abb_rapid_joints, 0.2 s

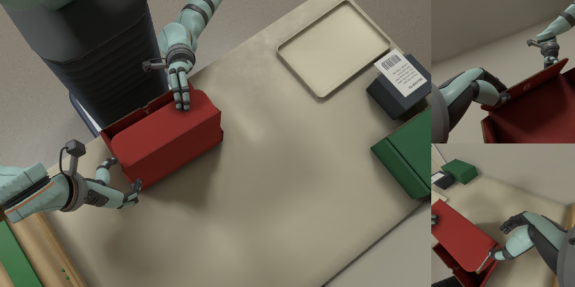R joints 65 54 -40 90 120 -93 81, 522 -140 241, -44 53 -72, 89 16 -43, 47, tips 13 11 104, 18 69 106, 3 70 105. L joints 22 31 -47 117 -78 -42 125, 467 26 227, 86 -49 -15, -16 1 -99, 0, tips 13 -38 103, 16 -48 105, 2 -50 108. Torso joints 277. Base. Camera 747 -100 966, -23 18 -96, 59 80 1
T_ROB_R: MoveAbsJ [64.7,54.4,-39.8,90.1,120.4,-92.8,80.5], vmax, fine, tool0;
T_ROB_R: g_MoveTo 46.6;
T_ROB_R: Set_thumb [12.9,10.6,104.3];
T_ROB_R: Set_index [17.8,69.4,105.6];
T_ROB_R: Set_middle [3.4,70.2,105.1];
T_ROB_L: MoveAbsJ [22.4,30.6,-47.4,116.7,-77.9,-41.8,125.2], vmax, fine, tool0;
T_ROB_L: g_MoveTo 0.0;
T_ROB_L: Set_thumb [13.5,-37.5,103.1];
T_ROB_L: Set_index [16.3,-47.6,105.4];
T_ROB_L: Set_middle [1.8,-49.8,108.0];
Set_torso [276.6];
Set_base [0.0,0.0,0.0];

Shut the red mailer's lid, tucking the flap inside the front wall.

T_ROB_R: MoveAbsJ [76.2,48.1,-50.0,86.3,121.7,-99.4,95.3], vmax, fine, tool0;
T_ROB_R: g_MoveTo 49.6;
T_ROB_R: Set_thumb [12.9,8.1,104.2];
T_ROB_R: Set_index [17.9,70.2,105.7];
T_ROB_R: Set_middle [3.3,69.8,104.7];
T_ROB_L: MoveAbsJ [22.4,30.6,-47.5,115.9,-78.7,-42.0,126.4], vmax, fine, tool0;
T_ROB_L: g_MoveTo 0.3;
T_ROB_L: Set_thumb [21.1,-62.2,88.3];
T_ROB_L: Set_index [16.7,-33.0,99.3];
T_ROB_L: Set_middle [3.7,-34.9,101.5];
Set_base [0.2,0.0,0.0];
